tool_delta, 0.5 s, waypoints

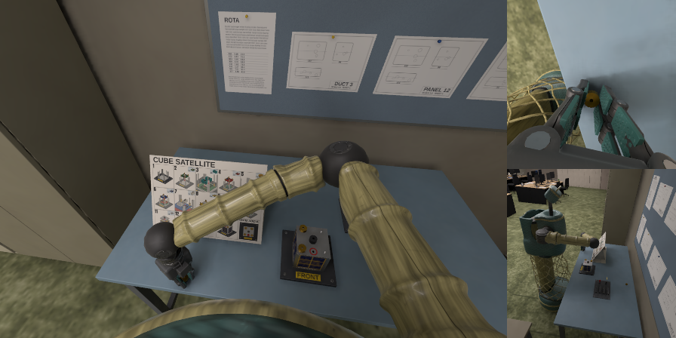R -226 725 267, 0 100 -1, 61 1 79, 20. Base. Camera 748, 0 68 73, 100 0 0

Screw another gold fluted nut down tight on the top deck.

R411565447500500433492 B500500500
